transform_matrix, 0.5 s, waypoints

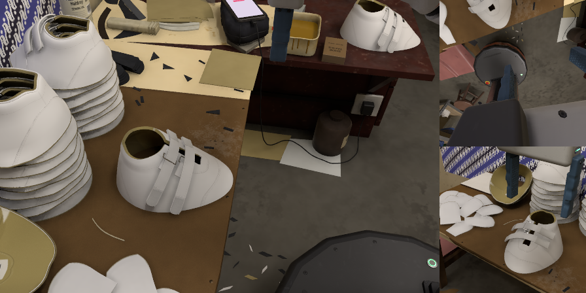R 292 -207 265, 0 0 -100, 0 -100 0, 96. Camera 297 289 571, 11 -69 -72, -99 -16 1
matrix: 1.000 -0.001 0.001 0.292 -0.001 -1.000 0.001 -0.207 0.001 -0.001 -1.000 0.265; gripper: 0.096

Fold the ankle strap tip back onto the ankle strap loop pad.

matrix: 1.000 -0.023 0.008 0.296 -0.023 -1.000 0.008 -0.205 0.008 -0.008 -1.000 0.210
